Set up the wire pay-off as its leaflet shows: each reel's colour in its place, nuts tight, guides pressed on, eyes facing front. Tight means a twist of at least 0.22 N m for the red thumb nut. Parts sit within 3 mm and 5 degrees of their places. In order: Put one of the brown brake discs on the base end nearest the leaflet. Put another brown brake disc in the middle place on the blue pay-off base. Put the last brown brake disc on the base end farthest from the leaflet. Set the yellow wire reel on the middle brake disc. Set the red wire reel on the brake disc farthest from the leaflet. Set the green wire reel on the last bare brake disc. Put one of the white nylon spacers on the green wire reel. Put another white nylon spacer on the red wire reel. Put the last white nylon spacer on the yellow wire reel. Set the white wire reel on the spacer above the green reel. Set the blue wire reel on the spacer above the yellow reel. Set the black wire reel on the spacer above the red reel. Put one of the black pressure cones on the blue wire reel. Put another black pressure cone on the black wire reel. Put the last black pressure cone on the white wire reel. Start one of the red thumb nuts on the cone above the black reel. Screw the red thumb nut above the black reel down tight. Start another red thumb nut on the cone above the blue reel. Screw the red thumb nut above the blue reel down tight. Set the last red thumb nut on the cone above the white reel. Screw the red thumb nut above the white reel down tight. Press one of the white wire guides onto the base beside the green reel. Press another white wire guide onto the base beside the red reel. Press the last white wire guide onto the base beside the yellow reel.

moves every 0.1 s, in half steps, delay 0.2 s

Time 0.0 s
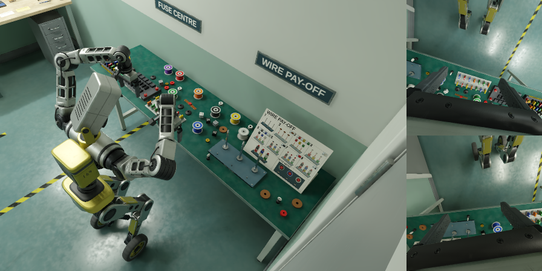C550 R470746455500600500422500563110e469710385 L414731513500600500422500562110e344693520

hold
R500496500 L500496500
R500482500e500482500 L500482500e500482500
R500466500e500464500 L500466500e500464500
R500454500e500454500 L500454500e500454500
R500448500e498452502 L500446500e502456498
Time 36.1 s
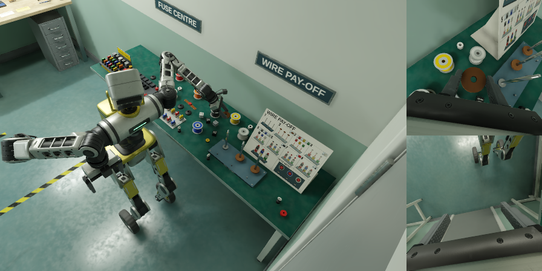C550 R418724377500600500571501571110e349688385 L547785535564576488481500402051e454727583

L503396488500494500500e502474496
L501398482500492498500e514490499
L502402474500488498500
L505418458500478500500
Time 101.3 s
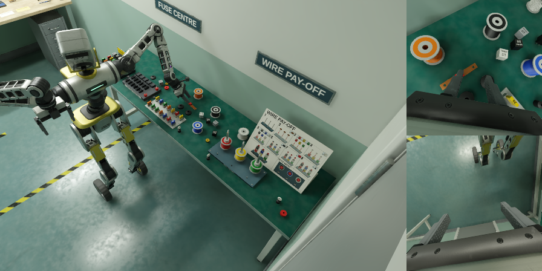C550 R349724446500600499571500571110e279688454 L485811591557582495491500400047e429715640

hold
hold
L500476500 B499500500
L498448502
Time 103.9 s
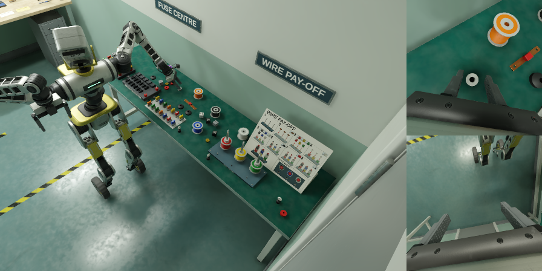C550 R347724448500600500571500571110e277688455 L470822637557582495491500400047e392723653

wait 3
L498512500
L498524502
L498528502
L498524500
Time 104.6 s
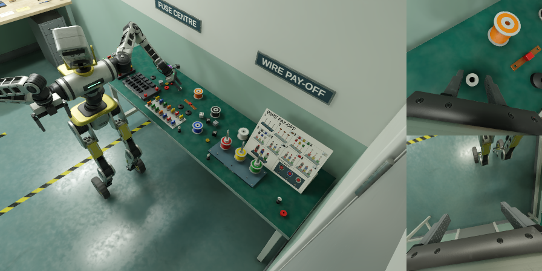C550 R347724448500600500571500571110e277688455 L469824637557582495491500400047e392726654

L500514500
L500506500
hold
L500500500500500500460
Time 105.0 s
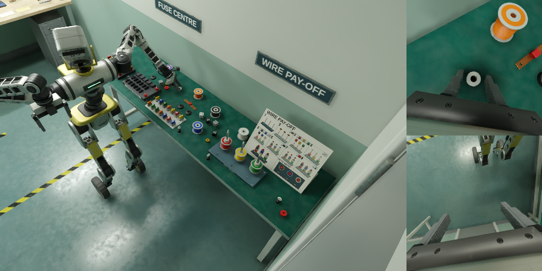C550 R347724448500600500571500571110e277687455 L469828637557582495491500400047e391729654

L500500500500500500460
L500500500500500500461
hold
hold
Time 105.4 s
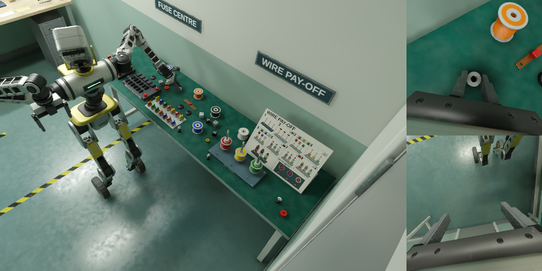C550 R347724448500600500571500571110e277687455 L469828637557582495491500400029e391729654

hold
L502474494
L509448485
L521440457
L534444430
L543448417e540488495
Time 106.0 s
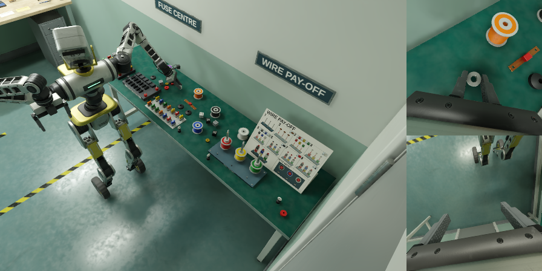C550 R347724448500600500571500571110e277687455 L471819632557582495491500400029e393723653

L545450415e551492493
L544454413
L544456411
L546458411
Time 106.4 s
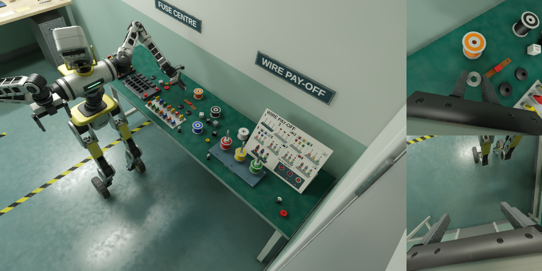C550 R347724448500600500571500571110e277688455 L480808614557582495492500400029e402721652

L548458411
L546460409
L546464409
L548466409
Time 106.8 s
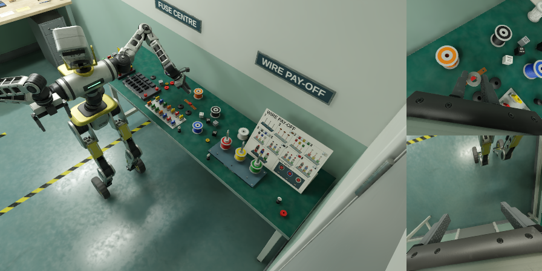C550 R347724448500600500571500571110e277688455 L490799595557582495491500400029e417725649

L548466407
L546468407
L548468409
L548468409
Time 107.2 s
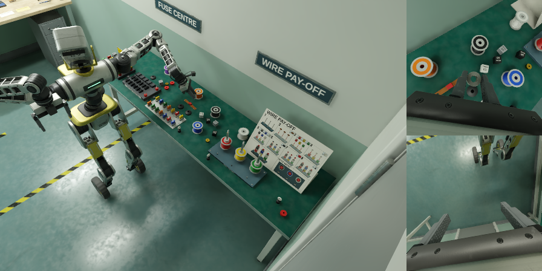C550 R347724448500600500571500571110e277688455 L500792574557582495491500400029e435732639

L546468409
L546468407
L548468407
L548468407e556508411
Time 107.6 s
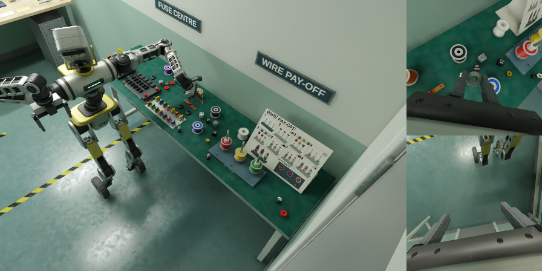C550 R347724448500600500571500571110e277688455 L510785554557582495491500400029e451737624

L546466409
L546466409
L544470413
L536474430
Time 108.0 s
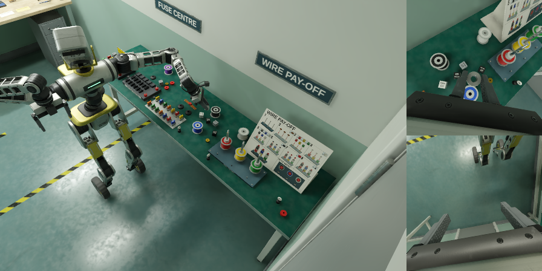C550 R347724448500600499571500571110e277688455 L519778534557582495491500400029e461739603

L525482449
L514490475
hold
hold
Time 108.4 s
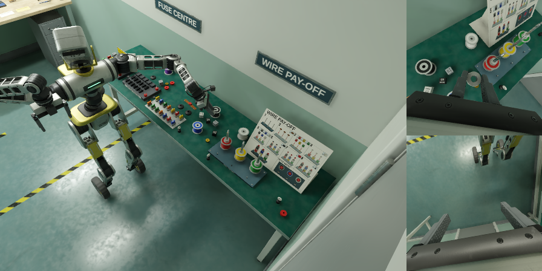C550 R347724448500600500571500571110e277688455 L525774523557582495491500400029e464738590

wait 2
L500502500
hold
L500502500
hold
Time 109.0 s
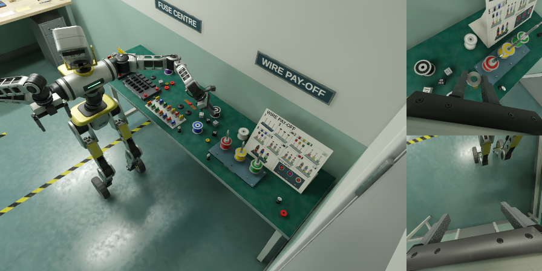C550 R347724448500600500571500571110e277688455 L525774523557582495491500400029e464738591

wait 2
B503500500
B512500500
B525500500
B538500500
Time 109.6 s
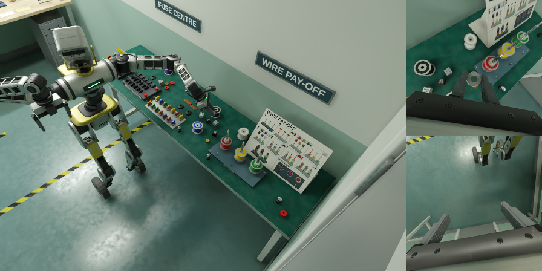C550 R347724447500600499571500571110e279688454 L526774522557582495491500400029e465739589

B549500499
B557500499
B562500500
B564500500
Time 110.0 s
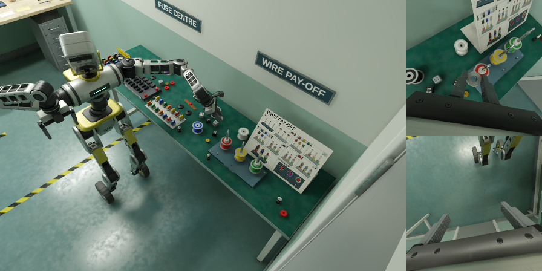C550 R361724433500600499571500570110e292688440 L540774508557582495491500400029e479739575

B562500500
B558500499
B551500499
B542500500
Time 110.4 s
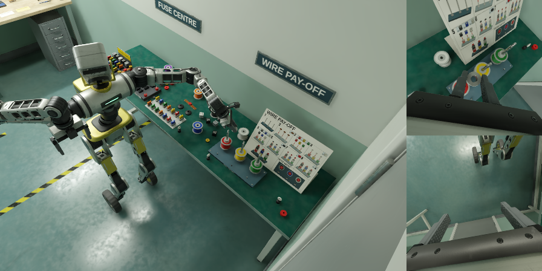C550 R383724412500600500571500570110e311688422 L561775486557582495491500400029e498739556

B531500500
B518500500
hold
hold
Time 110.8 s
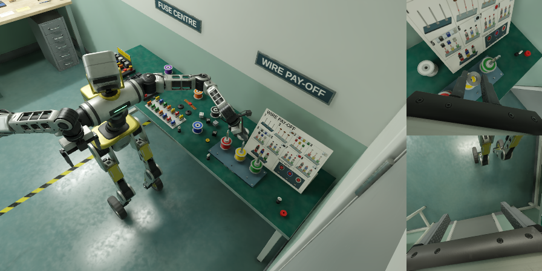C550 R391724403500600500571500570110e321688411 L570775478557582495491500400029e509738546

hold
hold
hold
hold
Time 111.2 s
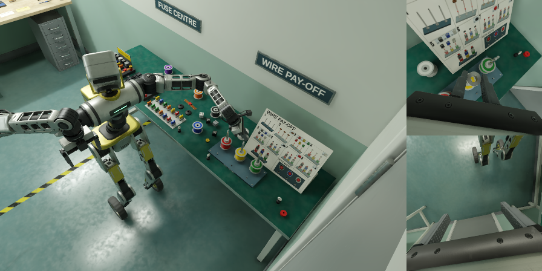C550 R391724404500600500571500570110e321688412 L569774478557582495491500400029e508738546

hold
L498514504
L496526506
L496530508
L496530506
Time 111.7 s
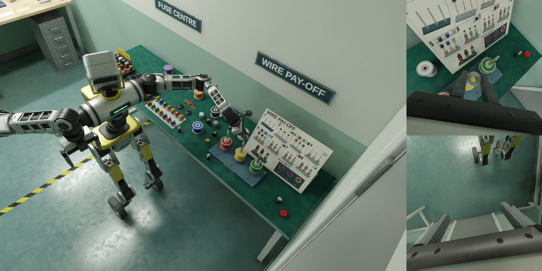C550 R391724404500600500571500570110e321688412 L569776479557582495491500400029e508739547

L498534504
L500538500
L502550500
L500562500
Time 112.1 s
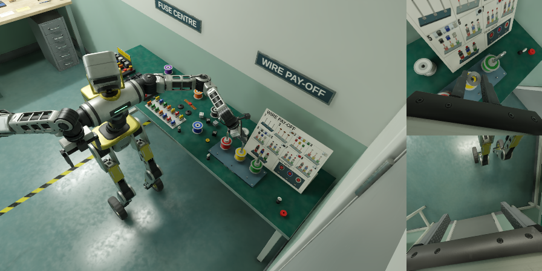C550 R391724404500600500571500570110e321688412 L568783480557582495491500400029e508742548

L500578500
L500586500
L500574500
L500552500500500500513
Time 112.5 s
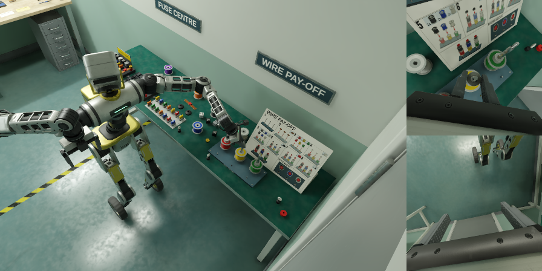C550 R391724404500600500571500570110e321688412 L569798480557582495491500400029e507747548

L500524500
hold
hold
hold
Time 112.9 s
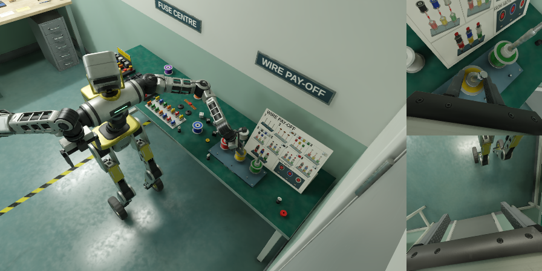C550 R391724404500600500571500570110e321688412 L569807480557582495491500400042e507750547

hold
L500498500
L498498500
L498498500
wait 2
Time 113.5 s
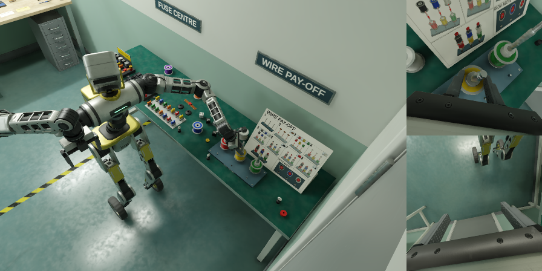C550 R391724404500600500571500570110e321688412 L568807480557582495491500400042e507750547

L496474502
L490446501498500500540
L492418501498500500540
L496406506500500498538e503462512
L497406524500496496500
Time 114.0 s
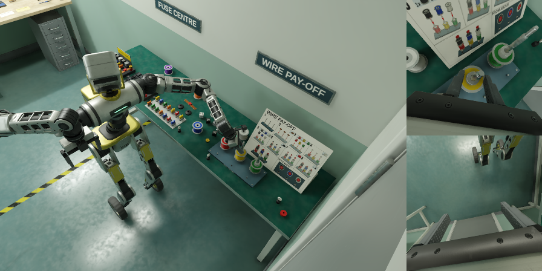C550 R391724404500600500571500570110e321688412 L567799480557582495491500400062e507746549

L493418548500492492500
L491446578499488488500
L492478598499484486500
L498506604501484486500
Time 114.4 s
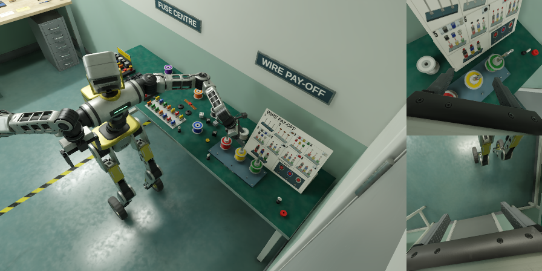C550 R391724404500600500571500570110e321688412 L566780487561579497495500400084e505740559

L504526598501484486500
L513548587501488490500
L523566576500492494500
L532578560
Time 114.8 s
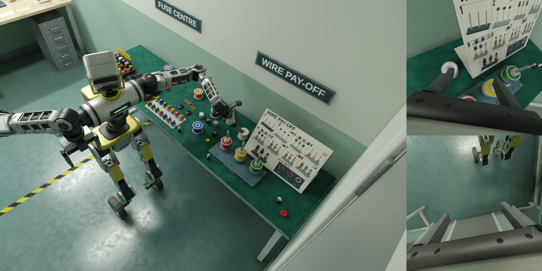C550 R390724404500600500571500570110e321688412 L567784511569572504507499400084e499740574

L537584548500498498500
L539588543
L538584538
L530566530
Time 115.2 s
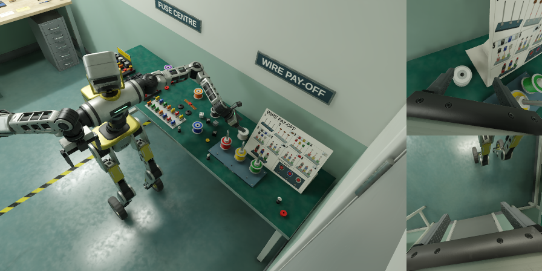C550 R391724404500600500571500570110e321688412 L573800521571571506509499400084e497742576

L521546521
L509524511
hold
L500500500
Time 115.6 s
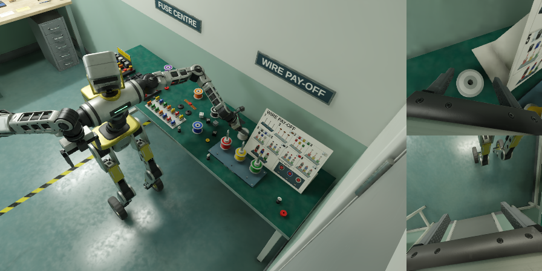C550 R391724404500600500571500570110e321688412 L579813527570571506509499400084e498745574

hold
L500502500
L500516500502500500500
L500532500
L500538500
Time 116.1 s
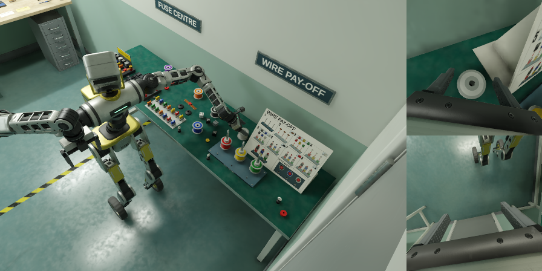C550 R391724404500600500571500570110e321688412 L579813527571571506509499400084e498745574

L500534500
L500520502e504498492
L500508500e502496496
hold
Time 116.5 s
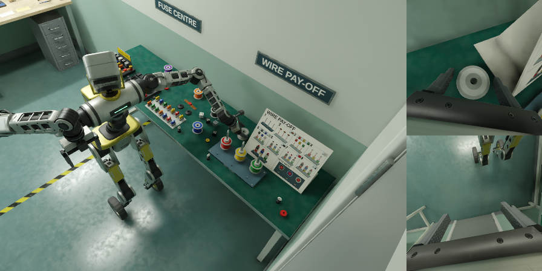C550 R391724404500600500571500570110e321688412 L579821527570571507509500400084e499747571

L498502500500500502492
L500498500
L502498500500500500492
hold
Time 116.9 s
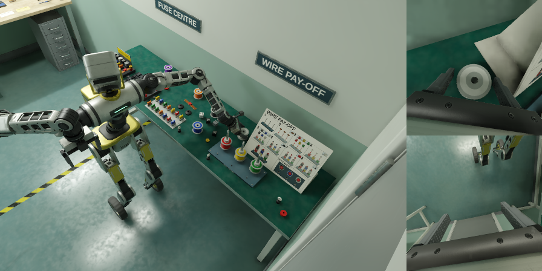C550 R391724404500600500571500570110e321688412 L579821527570571507509500400076e499747571

L500500500500500500492
hold
hold
hold
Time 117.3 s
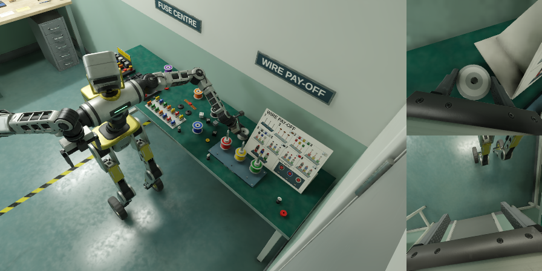C550 R391724404500600500571500570110e321688412 L579821527570571507509500400067e499747571

L498472496500500500492
L495442490500502500500
L492414471
L485404457500504500500
L483398447500504500500
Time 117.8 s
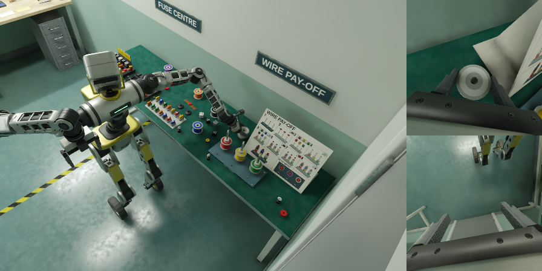C550 R391724404500600500571500570110e321688412 L579813526570571506508500400067e498744573

L483400445500504498500
L486404441500506498500
L490408435500508500500
L501416426500510500500
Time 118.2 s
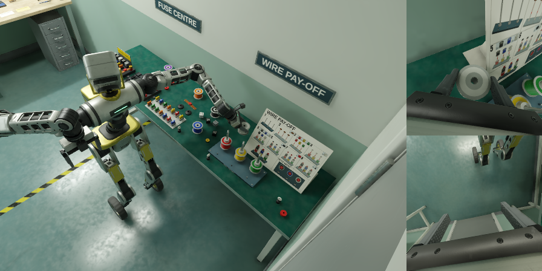C550 R391724404500600500571500570110e321688412 L575792514571571504505500400067e499741572

L511426415500512500500e530488442
L526444405500514500500
L538458400500518498500
L546478399500520498500
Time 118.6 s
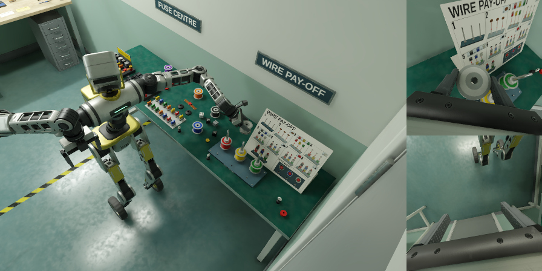C550 R391724404500600500571501570110e321688412 L576775498570571498497500400067e505739560

L550490399498520498500
L545502395498518500500
L537508396498518500500
L525510413500514498500
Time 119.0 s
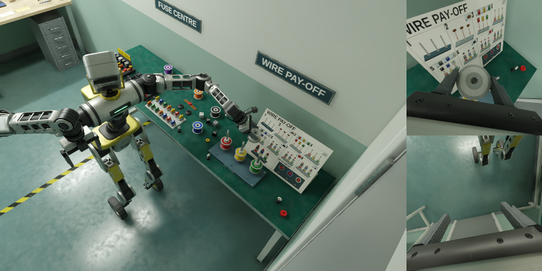C550 R391724404500600499571501570110e321688412 L585771476570571489484500401067e509739540

L514508439500510498500
L506504468
L503502490
hold
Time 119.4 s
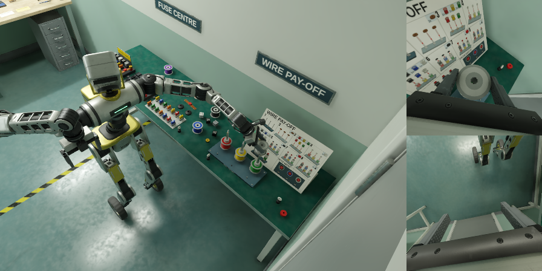C550 R391724404500600500571500570110e321688412 L590773459568571482474500403067e509740526

hold
hold
L500516500
L502532500
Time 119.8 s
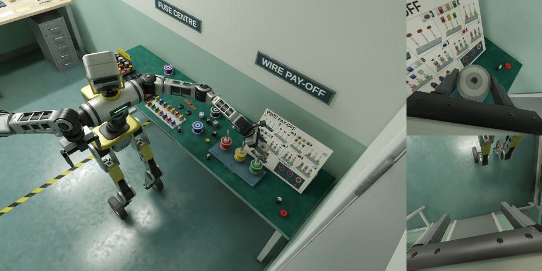C550 R391724404500600500571500570110e321688412 L590773459568571482474500403067e508740526

L502544500
L500548500
L500564500
L500578502
